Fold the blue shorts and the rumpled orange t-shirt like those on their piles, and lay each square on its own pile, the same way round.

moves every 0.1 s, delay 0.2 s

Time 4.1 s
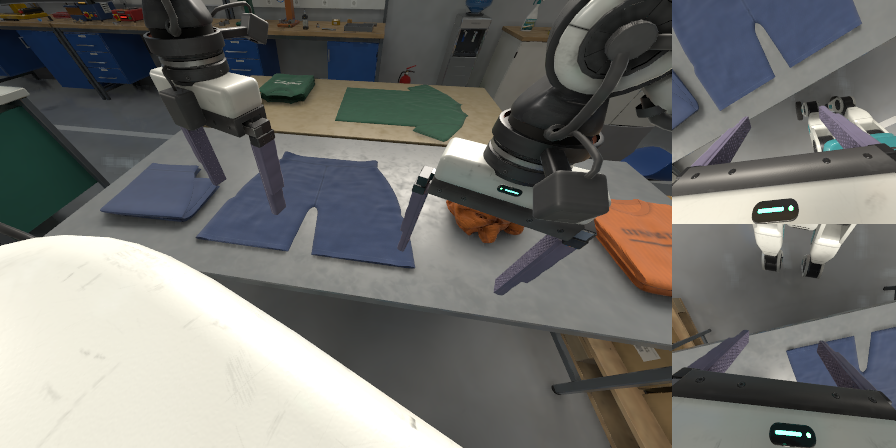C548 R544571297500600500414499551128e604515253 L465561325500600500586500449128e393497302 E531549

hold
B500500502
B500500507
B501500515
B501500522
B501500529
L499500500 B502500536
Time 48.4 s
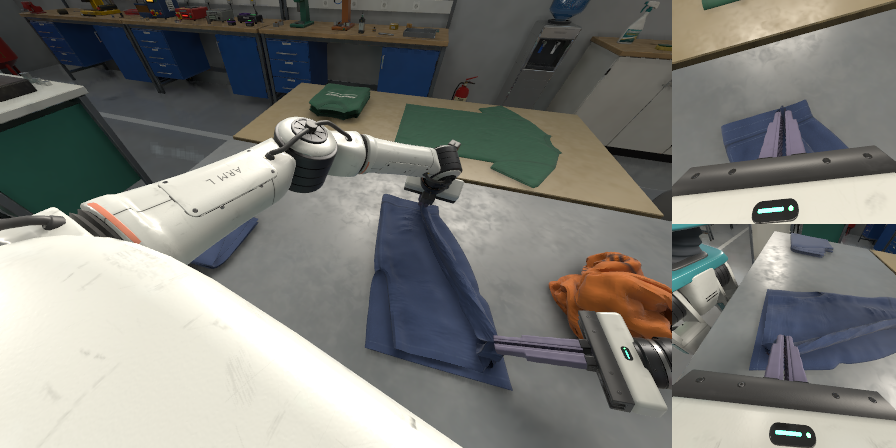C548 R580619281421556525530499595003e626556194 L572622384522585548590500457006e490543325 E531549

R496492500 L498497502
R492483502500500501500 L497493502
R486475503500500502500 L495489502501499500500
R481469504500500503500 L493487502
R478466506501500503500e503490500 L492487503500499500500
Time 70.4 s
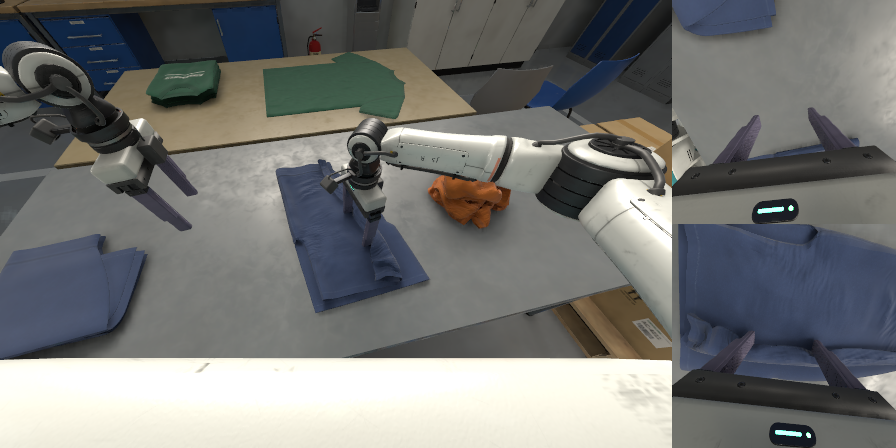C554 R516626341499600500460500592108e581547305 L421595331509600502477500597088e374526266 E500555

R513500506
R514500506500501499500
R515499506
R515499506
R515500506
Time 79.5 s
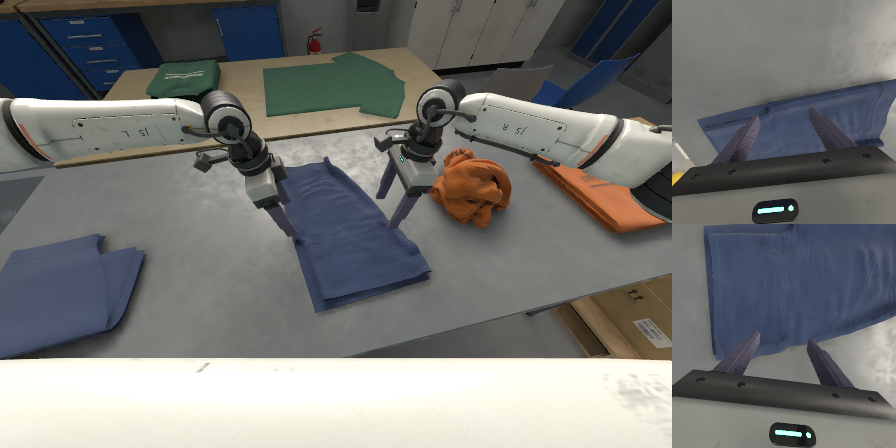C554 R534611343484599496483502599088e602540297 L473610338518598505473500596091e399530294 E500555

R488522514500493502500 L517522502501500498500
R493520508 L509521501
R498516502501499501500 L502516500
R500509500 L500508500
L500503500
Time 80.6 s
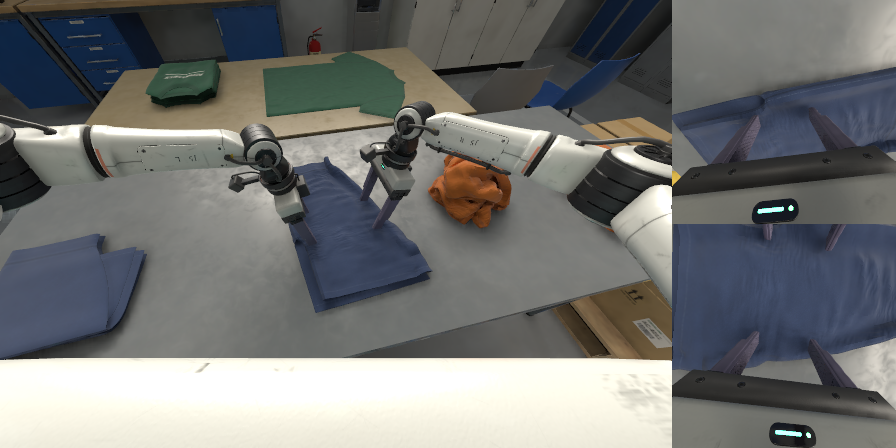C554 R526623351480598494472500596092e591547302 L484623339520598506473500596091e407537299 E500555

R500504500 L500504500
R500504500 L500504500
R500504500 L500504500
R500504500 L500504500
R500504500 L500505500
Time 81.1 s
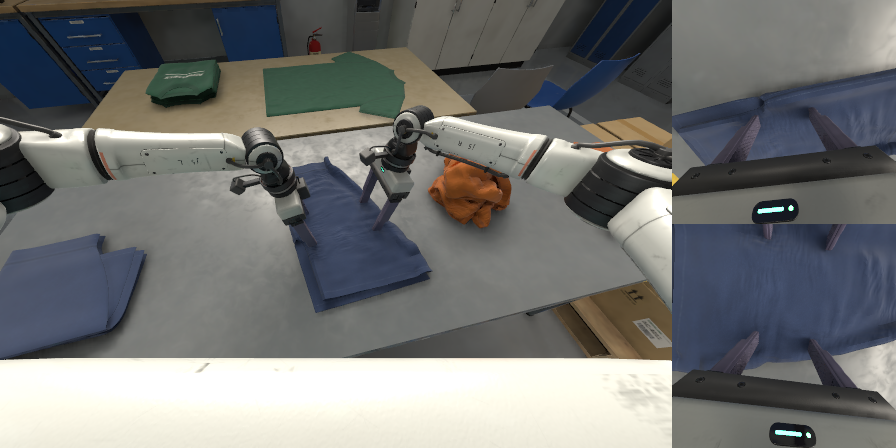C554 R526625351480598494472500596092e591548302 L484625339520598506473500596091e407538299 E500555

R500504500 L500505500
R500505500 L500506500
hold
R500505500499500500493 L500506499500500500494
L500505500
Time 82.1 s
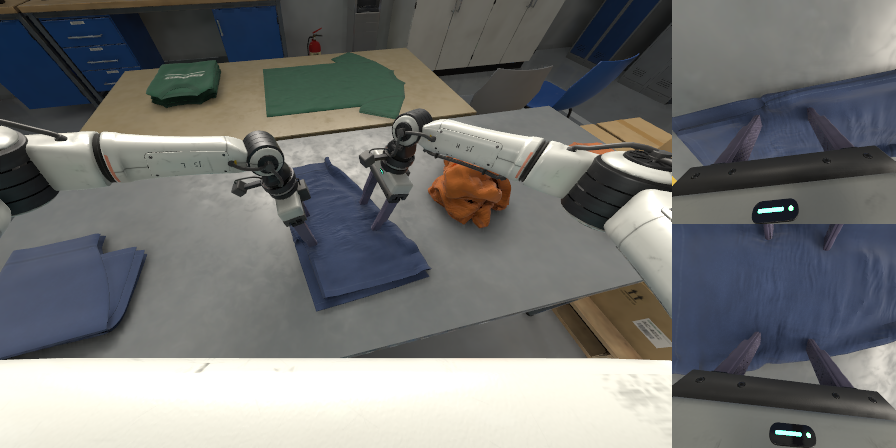C554 R526627352479598495472500596085e590549302 L484627339520598506473500596086e408539300 E500555

hold
L499505500
hold
hold
hold
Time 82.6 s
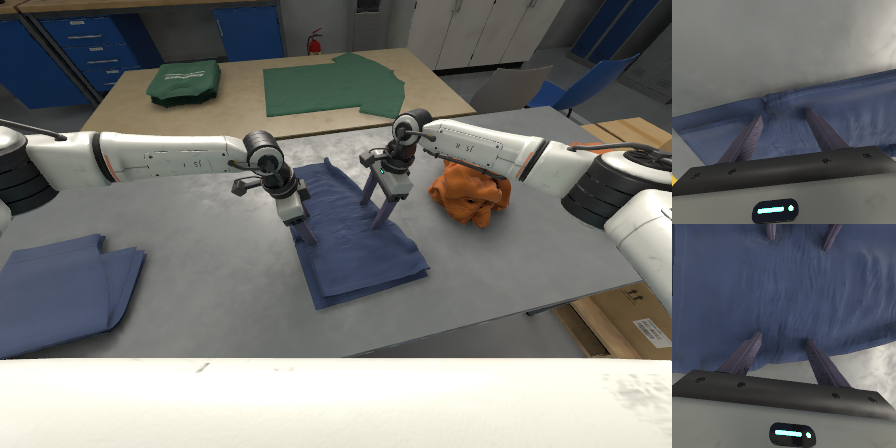C554 R526627352479598494472500596080e590549302 L484627339520598506473500596080e408539300 E500555

R501506499499500499494 L499504499500500501494
hold
hold
R501505499
L499505500
hold
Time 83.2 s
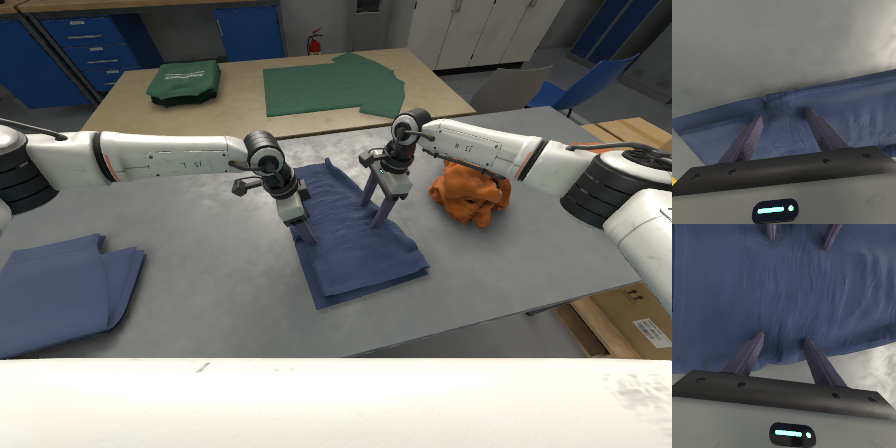C554 R526627352480598494472500596074e590549302 L484627339520598506473500596074e408539300 E500555

R501506499500501500495 L499505500500499500494
hold
R501506499499500500495 L499506499
hold
R501506499499500500493 L499506500499500500494
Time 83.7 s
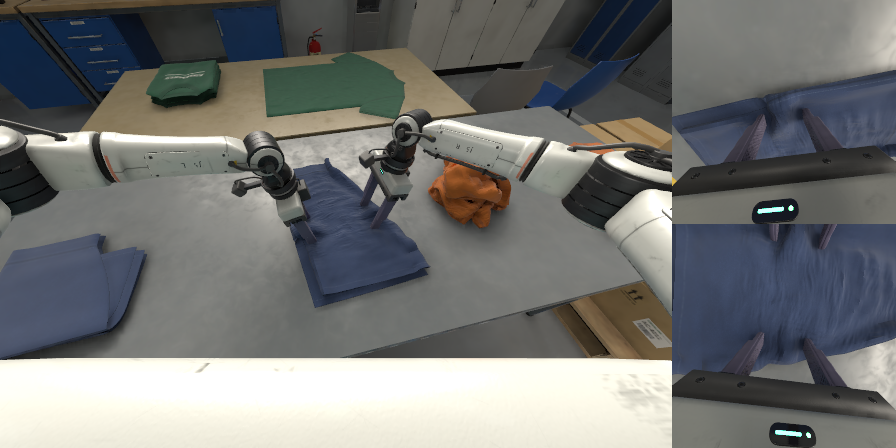C554 R526627352480598495472499596074e590549302 L484627339520598506472499596069e408539300 E500555

hold
R501506499499500499495 L499505500500500500494
hold
R501507499500500500493 L499505499500500501494
hold
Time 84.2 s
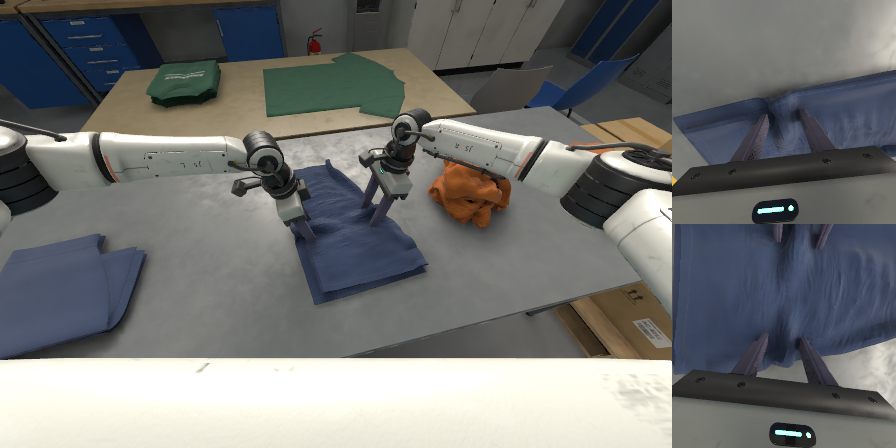C554 R526627352480598494472500596058e590549302 L484627339521598506472500596058e408539300 E500555

R501506499499500500494 L499505500499500500494
L499505500499500500500
R501506499499500499494 L499505500500500500494
hold
R501506499499500500494 L499505499499500501494
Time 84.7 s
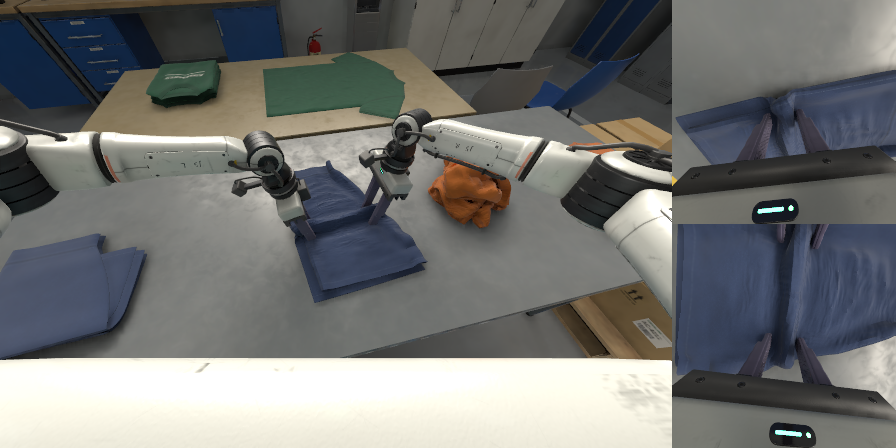C554 R526627352479598494472500596047e590549302 L484627339520598506472500596046e408539300 E500555

hold
R501506499499500500494 L499506500499500500494
hold
R501507499499500500493 L499505499500500500494
hold
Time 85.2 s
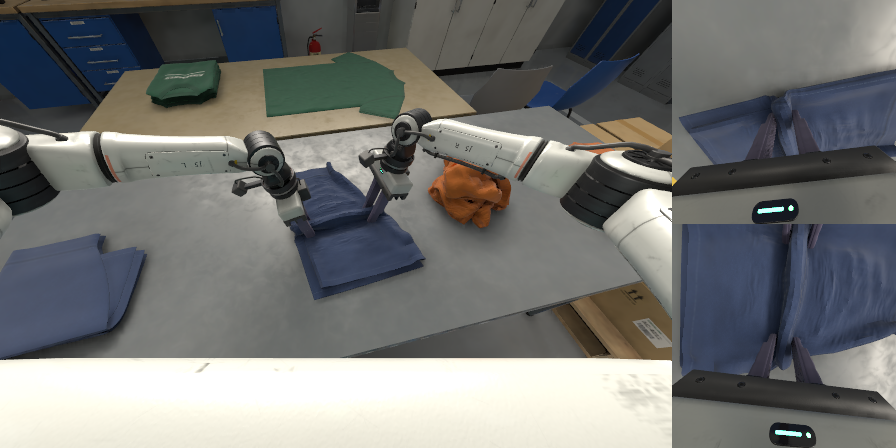C554 R526627352479598494472500596030e590549302 L484627339520598506473500596030e408539300 E500555

R502506498499500499494 L499505499499500501493
hold
R502506499500501500493 L499505499499500500493
hold
R502507499499500499492 L499505499499500500492
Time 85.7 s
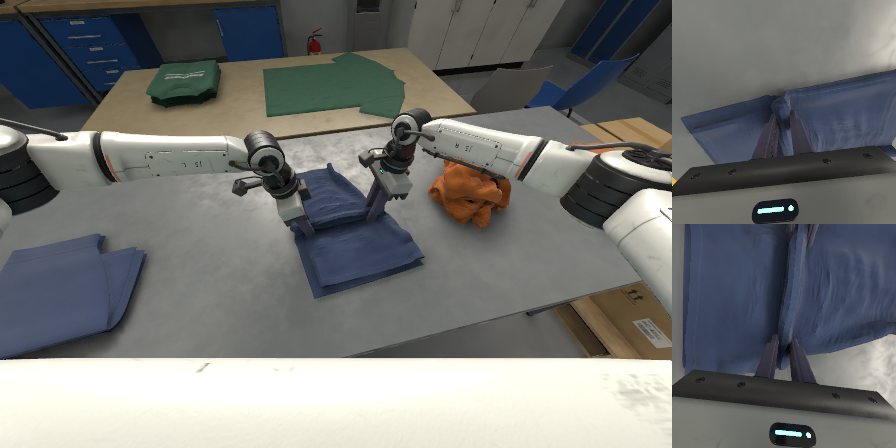C554 R525627352480598494472500596016e590549302 L484626339520598506473499596016e408539300 E500555

R502507499499500499492 L499505499499500501492
R502506498499500499494 L498506498499500501494
R502506498499500499494 L498506498499500501494
R502507498 L498506498499500500494
hold
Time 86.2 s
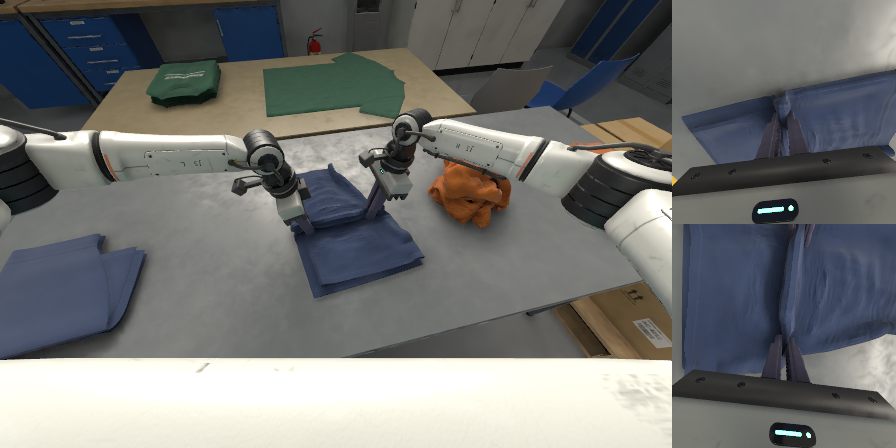C554 R525626352479598495472499596008e590549302 L484626340520598506473499596012e408539300 E500555

hold
hold
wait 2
R502500498 L499500499
R502493497 L499493499
R502484498 L499485500499500501495
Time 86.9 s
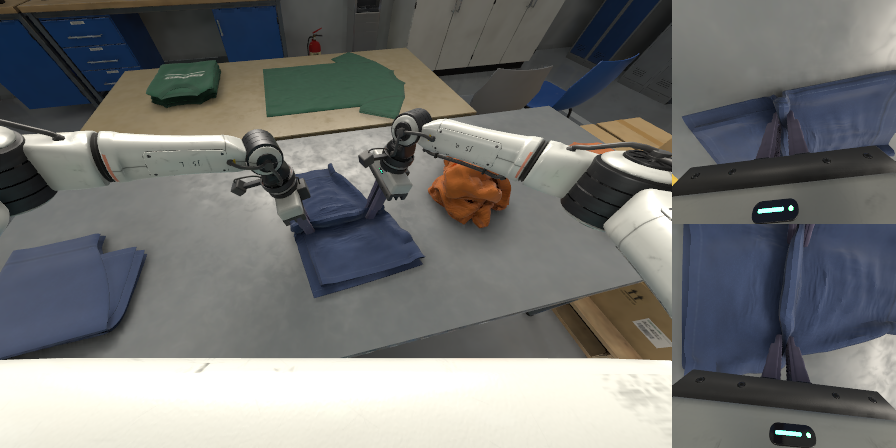C554 R525626352479598495472499596008e590549302 L484626340521598506473500596011e407539299 E500555

R501475500 L499477501500499501500
R500472500 L500472501501499501500
R500472500501500500500 L500472500502500502500
R500472500503500501500 L500472500504500502500
R501471500506500502500 L501472500506500502500
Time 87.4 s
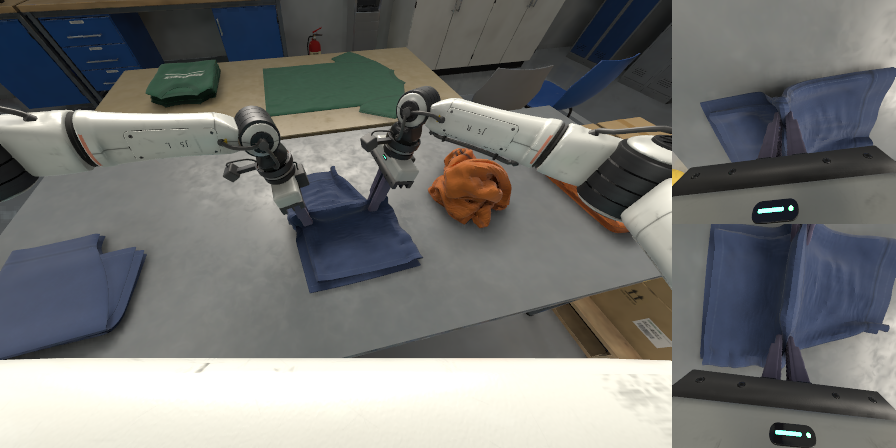C554 R526617351480598494472500596008e592544302 L484616339519598506472500596008e407534299 E500555

R500472500507500502500 L500472500506500502500
R500472501506500502500 L500472500506500502500e499480498
R500473500506500501500 L500473500506500502500
R500472500506500501500 L500473500506501502500
R500472500507500502500 L500472500507501502500
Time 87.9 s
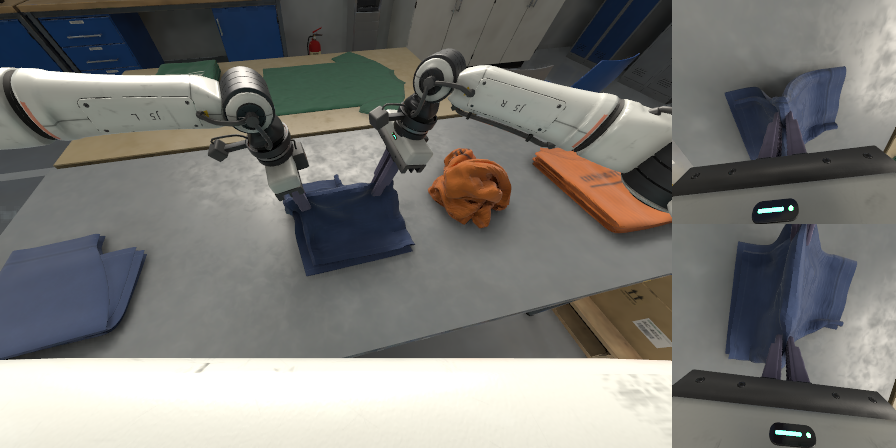C554 R526600351477597505473488595008e598538300 L484599339515597517472487595008e405525298 E500555

R500472501508499503500 L500472501508500502500
R500472500508500503500 L501472500508500502500
R500472500509500503500 L501472500509500503500
R500472500509500502500 L500472500509500503500
R500471501509500502500 L500471500509500503500
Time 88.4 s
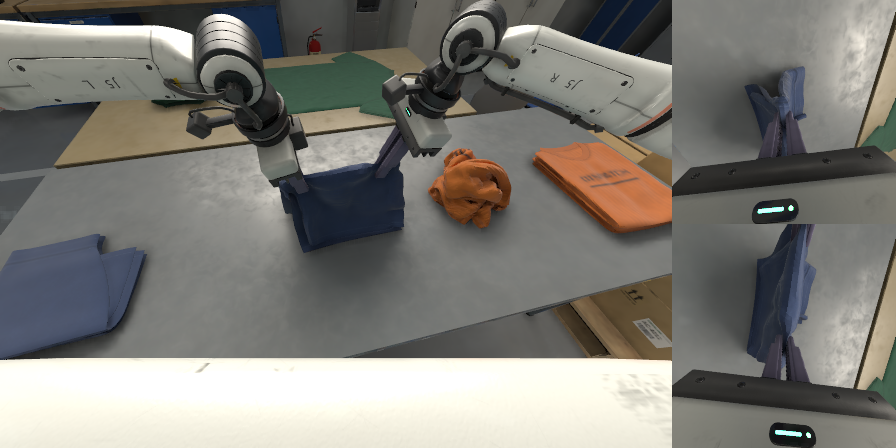C554 R526584351473594519473473593008e605532296 L484584339512594531473473592008e404516296 E500555

R500471501510500503500 L500471500510500503500
R500472500510500503500 L501472500510500503500
R500472500509500503500e510489491 L501471500510500503500e503481495
R500471501510500503500 L500471500510500503500e502480494
R500471500510500503500 L499471501510500503500
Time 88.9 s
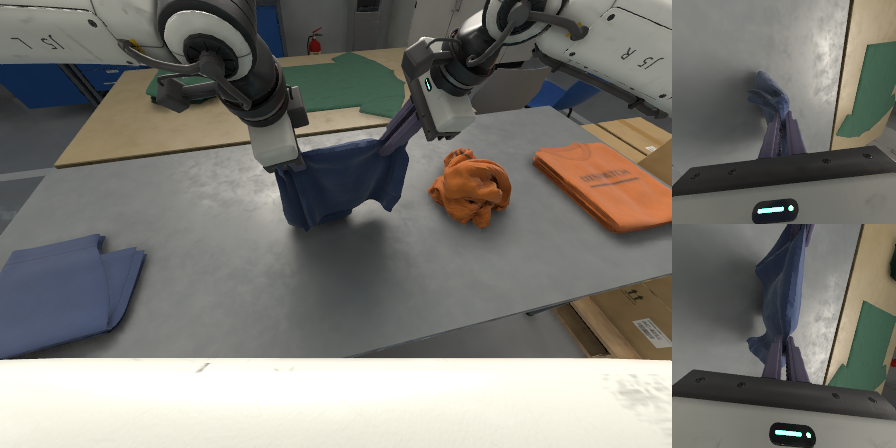C554 R526568351468588536475456586008e610527292 L484568339507587548476455586008e406507294 E500555

R499472500509499503500 L500472501509500503500
R500477501508500502500 L501478500507500502500
R500483500506500501500 L501484500506500502500
R500491500503500501500 L500491500
hold
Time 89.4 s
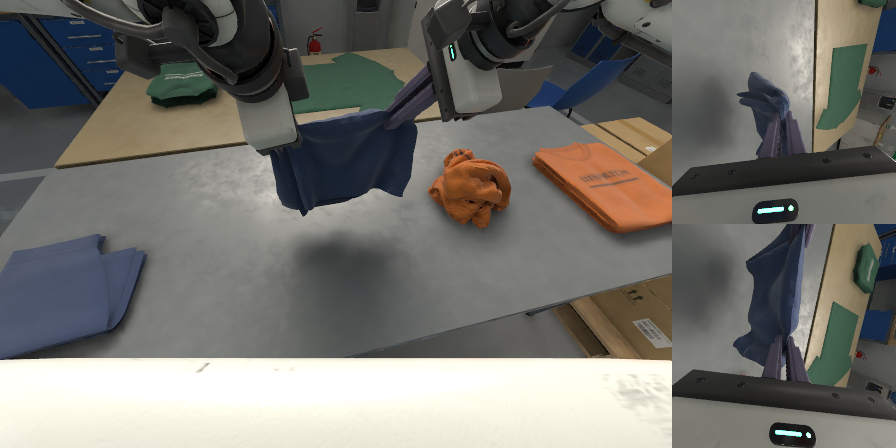C554 R526554352464579550477441577007e615523288 L484554340503579561478440577008e407499291 E500555

hold
hold
hold
hold
hold
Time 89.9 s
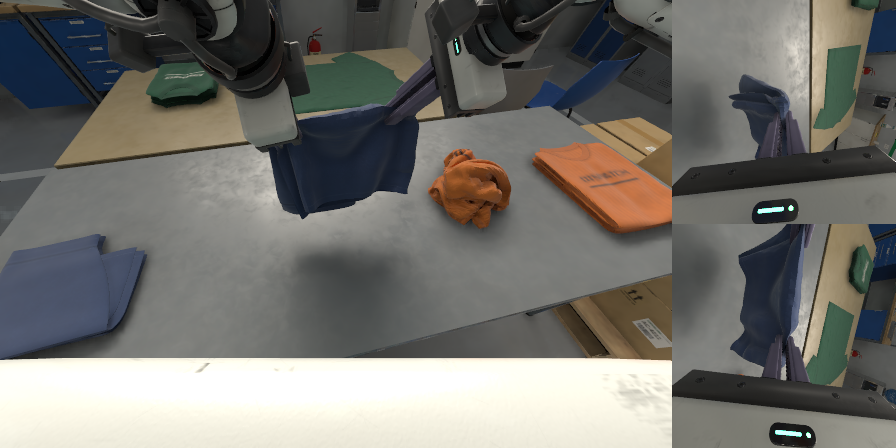C554 R526553352464578551478440576007e615523287 L484553340502578563479439576008e408498291 E500555

L500499500501500500500
hold
hold
L499500500
hold
